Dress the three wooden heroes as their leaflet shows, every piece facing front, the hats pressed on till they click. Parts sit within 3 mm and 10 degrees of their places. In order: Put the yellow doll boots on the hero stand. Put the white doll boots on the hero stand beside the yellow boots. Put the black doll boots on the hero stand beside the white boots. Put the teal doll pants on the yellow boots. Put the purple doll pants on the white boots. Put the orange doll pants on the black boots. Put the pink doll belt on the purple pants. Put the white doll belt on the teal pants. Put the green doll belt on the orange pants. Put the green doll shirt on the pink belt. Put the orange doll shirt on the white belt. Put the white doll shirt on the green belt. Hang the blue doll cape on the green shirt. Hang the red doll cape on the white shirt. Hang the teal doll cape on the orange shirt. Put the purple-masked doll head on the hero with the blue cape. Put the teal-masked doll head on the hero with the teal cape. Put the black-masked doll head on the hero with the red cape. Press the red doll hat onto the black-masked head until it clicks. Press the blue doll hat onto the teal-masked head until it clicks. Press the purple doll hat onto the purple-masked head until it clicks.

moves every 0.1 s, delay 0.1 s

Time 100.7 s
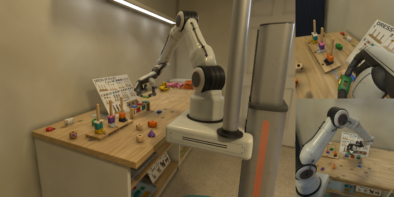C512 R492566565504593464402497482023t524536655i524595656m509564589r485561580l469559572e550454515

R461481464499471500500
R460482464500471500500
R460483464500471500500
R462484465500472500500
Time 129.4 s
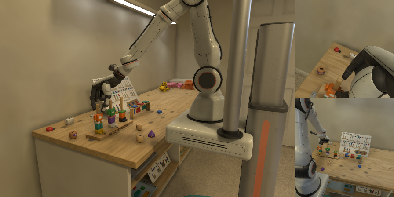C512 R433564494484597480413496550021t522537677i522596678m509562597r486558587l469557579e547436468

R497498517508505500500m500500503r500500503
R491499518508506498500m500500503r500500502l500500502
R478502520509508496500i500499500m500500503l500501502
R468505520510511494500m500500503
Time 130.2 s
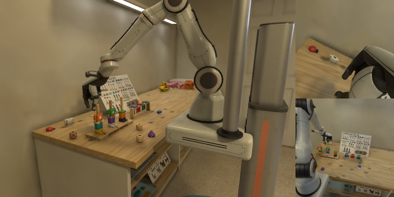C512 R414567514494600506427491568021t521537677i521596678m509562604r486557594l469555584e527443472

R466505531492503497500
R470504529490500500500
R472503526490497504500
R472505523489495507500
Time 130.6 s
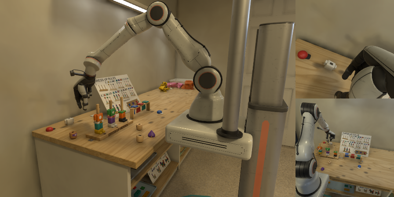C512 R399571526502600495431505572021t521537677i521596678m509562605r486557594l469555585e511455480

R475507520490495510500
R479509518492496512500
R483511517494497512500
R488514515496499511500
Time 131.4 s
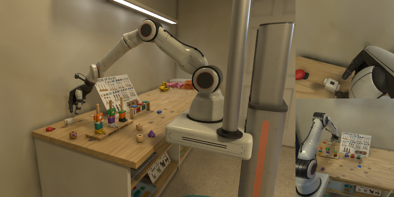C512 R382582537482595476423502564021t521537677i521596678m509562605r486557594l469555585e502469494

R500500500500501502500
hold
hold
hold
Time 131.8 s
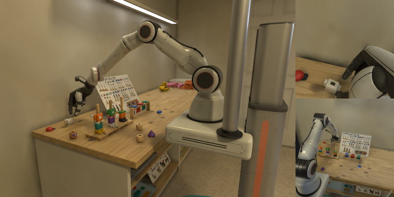C512 R381584538480595476424501565021t521537677i521596678m509562605r486557594l469555585e502470495

hold
hold
R501498500
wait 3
R494505493
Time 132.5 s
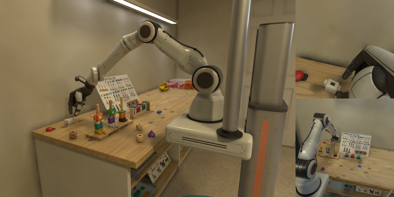C512 R381584538480595476424500565021t521537677i521596678m509562605r486557594l469555585e502470495

R487511488
R487518488
R492519493t500503500i500497500
R497518497t500506500i500494500
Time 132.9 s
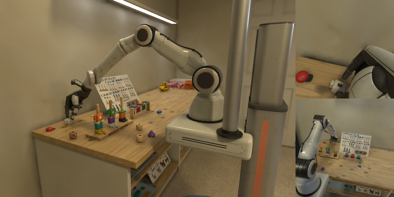C512 R377590534481595476424501565021t521537677i521596678m509562605r486557594l469555585e498474494

R499513498
R500507499t500505500i500494500
Rt500504500i501494500
Rt500501500i501494500
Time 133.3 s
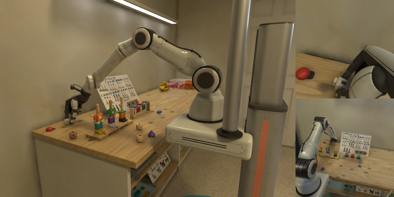C512 R376595533480595476424501565011t521543677i522589679m509562605r486557594l469555585e496478494

Rt500503499i500496499
R501500500t501509497i501492497m500500497r500501497l501501497
Rt501514496i501489496m500499495r500500496l501501496
R501498500i502489496m500500495r500500496
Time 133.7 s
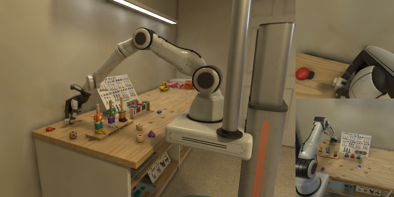C512 R376595533480595476424500565010t522543677i522587678m509562603r486557592l470556583e496478494

R502489500499501500500t501513497i502488497m500500495r500500496l501501496
R503479500498502499500m500500496r500500496
R507472501496506498500m500500496r500501496l501501497
R512471502493511496500m500500496r500501496l500501497
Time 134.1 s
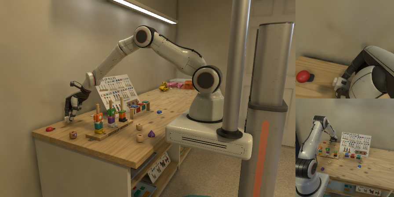C512 R376590533480595475426502567009t522544676i522587678m510562597r486557587l470557578e497476494

R517473503491516494500m500500496r500501496l500501497
R521474505491520493500m500500496r500501496l500501497
R524477505492523492500m500500496r500501497l500501497
R526478505494526492500
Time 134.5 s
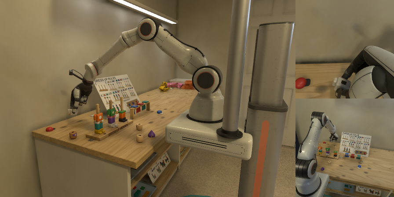C512 R384578534479592468447517583009t522544676i522587678m510562592r486558582l469559574e502468491

R527479503496528492500m499502498r499502498
R527481501498528492500
R527482499500528492500
R528483498501528493500
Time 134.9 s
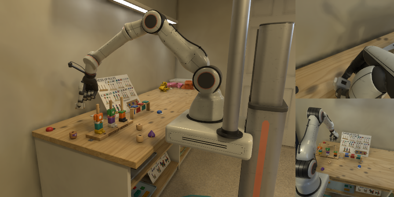C512 R395570536475593472487525596010t522545676i522587678m509564589r486560580l469559573e507460487

R528484498502528494500
R528485498502529494500
R529487498503530494500
R530488497503529494500
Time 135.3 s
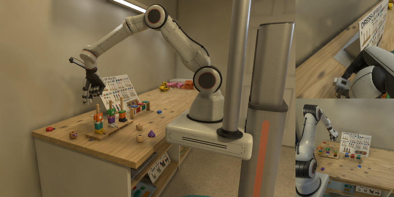C512 R407563536472595486531522593010t522545676i522587678m509564589r486560580l469559573e510456481

R530489497503529494500
R529489496503529495500
R530490496503529495500
R531490496503529495500
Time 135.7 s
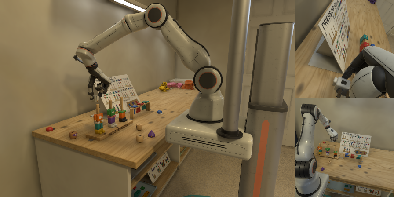C512 R419558536475597503568515571010t522545676i522587678m509564589r486560580l469559573e510455479

R530491496503529495500
R529491496503529495500
R530490497503529496500
R530490498503529496500
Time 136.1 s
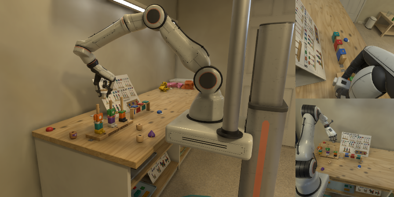C512 R432554535484597518593509536010t522545676i522587678m509564589r486560580l469559573e509457479

R530490498502529496500
R529490498502529496500
R528490498502529496500
R527490499503528496500
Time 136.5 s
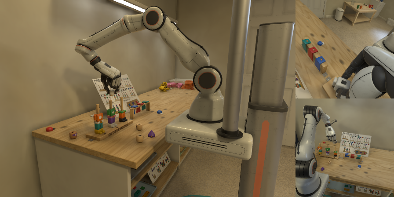C512 R445549534497596526600504494010t522545676i522587678m509564589r486560580l469559573e508458481

R525492499503525496500
R521494498502522497500
R516499499501517497500
R511503500500512498500
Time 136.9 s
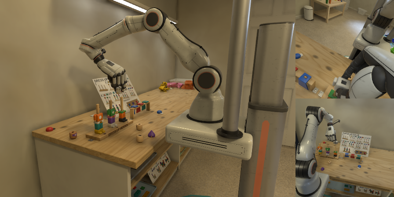C512 R456546534511595529592502460010t522545676i522587678m509564589r486560580l469559573e509459485

R507504500500506499500
R503501499500502499500
hold
hold
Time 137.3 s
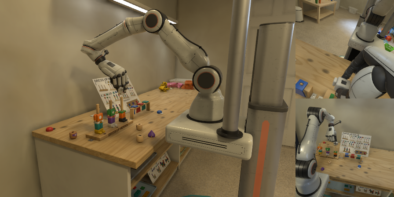C512 R458547534515595528588500453010t522545676i522587678m509564589r486560580l469559573e508460487

R501505500499501500500
R500510500499502499500
R500512501
R501511501500501500500t502512497i501487496r500501499
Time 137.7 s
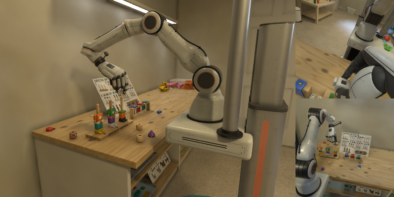C512 R458550534517595527587498451010t522545676i522587678m509564589r486560580l469559573e507461488

R502514500
R502519500
R501526500
R501530500
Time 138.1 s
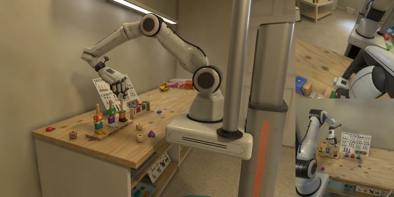C512 R458558534517595527587498451010t522544677i522587678m509564589r486561580l469559572e505464489

R501530500
R501525499
R501520499
R501513500
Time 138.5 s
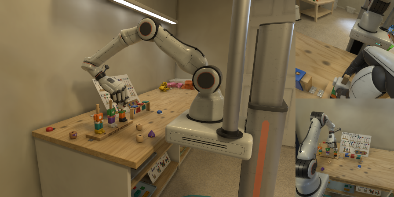C512 R458571534518595527587498451010t522544677i522587678m509564589r486561580l469559572e502468490

R501506500
R501501500
hold
hold
R501498500t501506498i501494498
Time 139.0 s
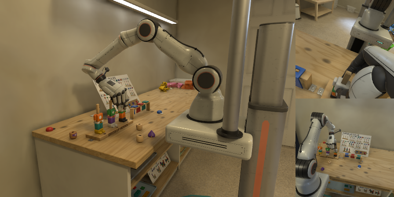C512 R458573534517595527587499451010t522544677i522587678m509564589r486561580l469559572e501469491

Rt500499500i500499500
R501497500i500501500
R501496500t500499500i500502500
R501492500t500499500i499502500
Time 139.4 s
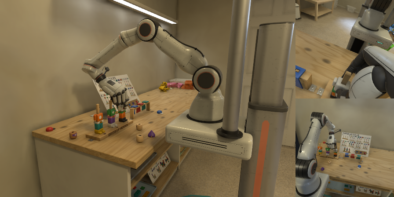C512 R458573534517595527587499451013t522542677i522589679m509564589r486561580l469559572e501469491

R501489500t500498500i499503500
R501482501t500494500i500506500m500498504r500500504l501498503
R503477505499500499500t500498500i500502500m500499505r500499506l501496505
R511477519496499499500t500494500i500506500m500498510r500495507l501497508
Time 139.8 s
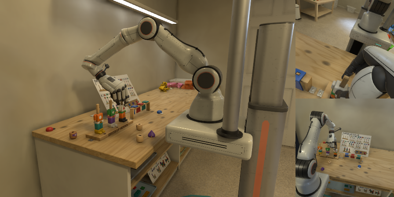C512 R458567534517595527587499451019t522539677i522594679m509563592r486560582l469558574e503467490

R519482533494498498500t500495500i500506500m500500507r500498507l500499505
R525492545494498499500m500500504r500501505l500500503
R526502549495498501500m500500503r500501505l501500502
R521515543498499503500m500500503l501500502
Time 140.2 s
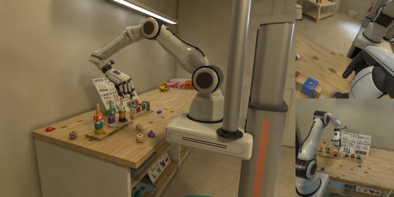C512 R466561549517597519588494454026t522534677i522600679m509562599r486559590l469556581e506466496

R513522532502501504500m500500503l501500503
R507524520504501503500m500500503r500499502
R504521511504501502500m500500503r500499501l500500502
R502513504503500501500m500500503
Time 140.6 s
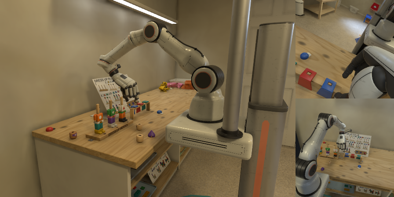C512 R470570561512597520588498453027t522533677i522601679m509562603r486557594l470556584e508469503

hold
hold
R506503506
R511508513
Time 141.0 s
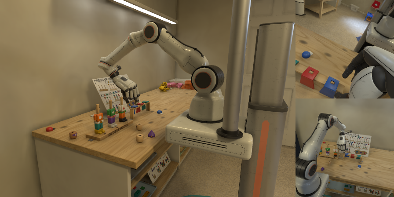C512 R470572562512597522588500453027t522533677i522601679m509561605r486557594l470556585e508469504

R512512513
R509514509t500503500i500495499
R505514504t500505500i500493499
R503512502
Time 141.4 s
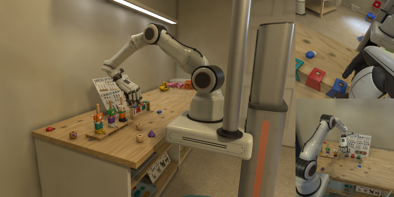C512 R475578567512597522588500453024t522535677i522598678m509561606r486557594l470556585e509471507

R501506500t499504500i499496500
Rt499504500i499497500
Rt499500500i499500500
R501499500t501503499i501496499m500500499r500500499l501500499
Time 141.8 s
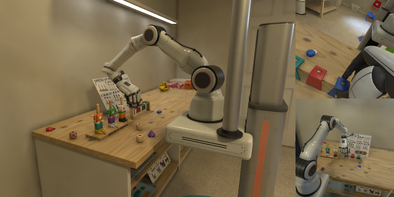C512 R475581568512597522588500453018t521539677i521594678m509561606r486557594l470556585e508473507

Rt501508498i502491498m500500496r500500496l501500496
Rt501512497i502488497m500499495
R501498500m500500495r500500496l501501496
R501493500t501512497i501489497m500500495r500500496l501501496
R501487499m500500495r500500496
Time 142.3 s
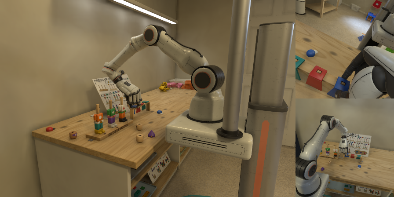C512 R475581568512597522588500453016t522540676i522592678m509561601r486557590l470556580e508473507

R500481499m500500496r500501496l500501497
R497476497m500500496r500501496l500501497
R489471491499500500500m500500496r499501496l500501497
R482466484499499500500m500500496r499501496l500501497
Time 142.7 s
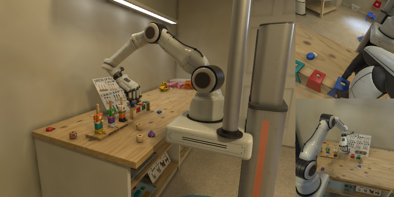C512 R474573567512597522588500453016t522540676i522593678m510562595r486558584l470558576e510470506

R476464474499498499500
R475465466499498499500m500502498r500502498l500501498
R474467458
R477472453500499499500
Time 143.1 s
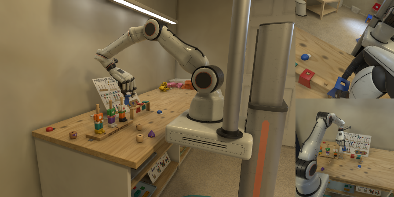C512 R465558557511597521589499455016t522540676i522593678m510562591r486559581l469559573e509466500

R478481450500500499500m500501499r499502499
R478488447500501499500
R479494448
R480497449500502500500
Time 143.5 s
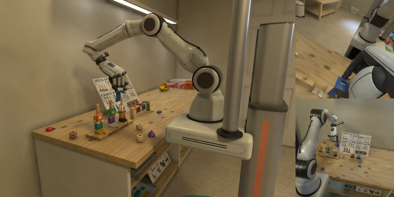C512 R454549536512597522590499455017t522540676i522593678m510564589r485561580l469559572e506463490

R484500455
R487503461
R491508472500501501500
R495511482
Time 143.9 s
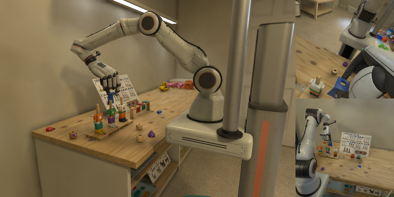C512 R447549516513597522589499454017t522540676i522593678m510564589r485561580l469559572e503463482

R499507492
R501502497
hold
hold
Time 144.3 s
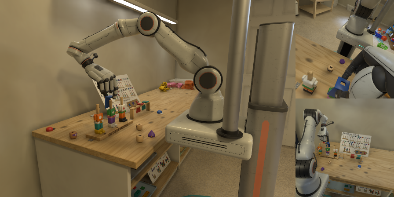C512 R445552511512597523588500453017t522540676i522593678m510564589r485561580l469559572e502464480

R501504500501501502500
R501508500503502503500
R501509500502501503500
R502509499501500502500
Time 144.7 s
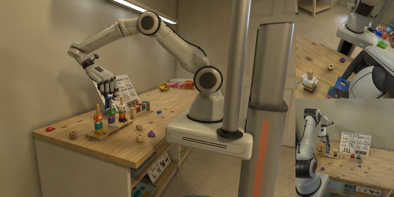C512 R445554511511596524588503452017t522540676i522593678m510564589r485561580l469559572e502463480

R502511500
R501514500
R501519500
R501522500
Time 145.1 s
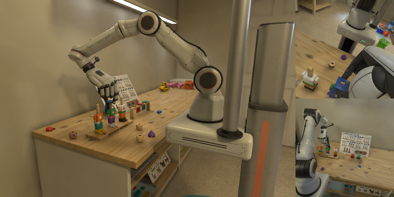C512 R445559511509596525588504452017t522540676i522593678m510564589r485561580l469559572e502463480

R501520500
R501514500
R502506500
hold
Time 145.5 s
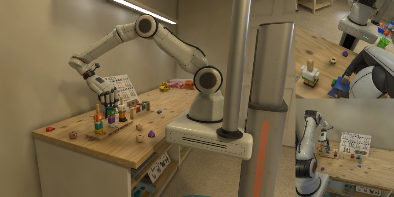C512 R445568511510596526588504452017t522540676i522593678m510564589r485561580l469559572e500466481

hold
hold
R501499500t501506499i501494499
R501498500t500499500i500499500
R501497500i500501500
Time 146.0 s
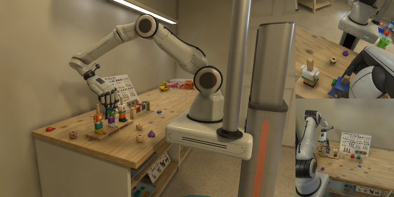C512 R445568511509596525588504452018t522539676i522593678m510564589r485561580l469559572e500466481

R501496500t500499500i500502500
R501492500t500499500i500502500
R501488501t500497500i500503500
R503482504500500499500t500496500i500503500
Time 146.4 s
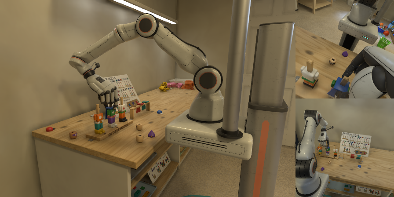C512 R445566511509596525588504452021t522537676i522595678m510564589r485561580l469559572e500465480

R507478510i500503500m500498507r500499502l500499502
R514478524498499497500t500498500i500502500m500497510r500497509l501497508
R522480539497499496500i500502500m499498511r501498506l500498506
R527486550498499497500t500499500m499500508r500499504l502497505
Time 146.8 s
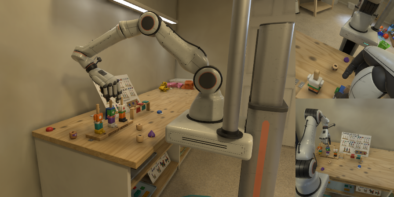C512 R449557518511597523588501453025t521534676i522599678m510561597r486558585l469557577e503463482

R530492554499499498500m499502505r500498505l501498504
R531497555499500498500m500500503
R531501556499500498500m500500503r500499504
R530506557499500498500m500500502r500500503l501501502
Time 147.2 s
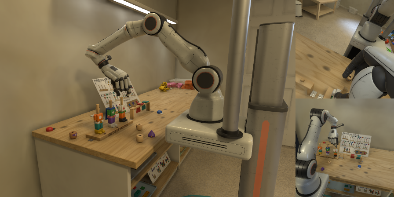C512 R461554541513597520589498454026t521533676i522600678m509562604r486556591l470554582e508462491

R528511556499500498500r500501502
R526516554r500501502l500501502
R525520552502500500500
R521523542503501502500
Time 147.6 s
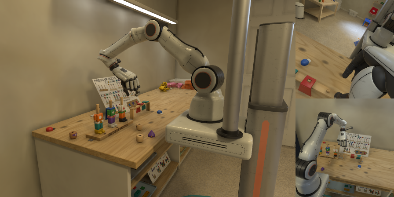C512 R473560565515597518588495454027t521533676i522600678m509562605r486557594l470555584e510467503

R516524533504501503500
R512523523504500502500
R509520515
R505511506
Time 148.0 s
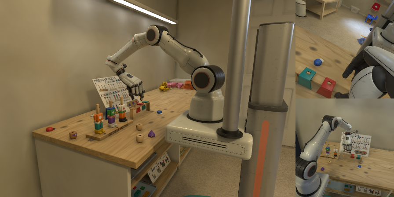C512 R479570578513597521588499453027t521533676i522600678m509562605r486557594l469556585e511472511

R502503501501500501500
hold
hold
R506503507
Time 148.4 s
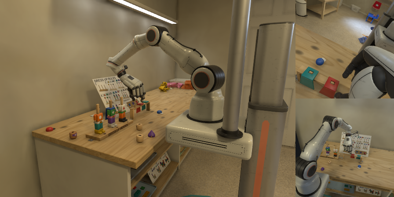C512 R480572579512597522588500453027t521533676i522600678m509562605r486557594l469556585e512473512

R511508513
R511512513
R508514508t500502500i500498500
R505514504t500504500i500496500
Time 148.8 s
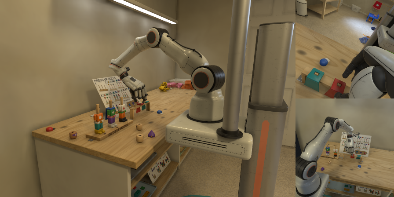C512 R483576584512597522588500452027t521533676i522600678m509562605r486557594l469556585e512475514

R503512501t500504500
R501506500t500504500i500496500
Rt500503500i500496500
Rt499503500i499496500
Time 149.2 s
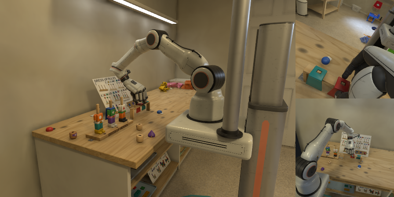C512 R484581585512597522588500453020t522538676i522596678m509562605r486557594l469556585e512477516

Rt499503500i499495500
Rt500501500i500498500
Rt501505499i501494498m500500498r500500498l501500498
Rt501510498i501490497m500499495r500500496l501501496
R501493500t501512497i501489497r500500496
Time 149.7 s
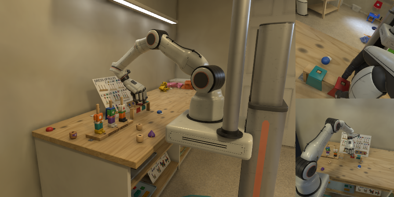C512 R484581585512597522588500453017t521539677i522593678m509562604r486557593l470556584e512477516

R501486499t501513497i501489497m500500495r500500496l501501496
R499479498m500500495r500500496l501501497
R496476496r500500496l501501497
R488471489498499499500m500500496r500501496l500501497
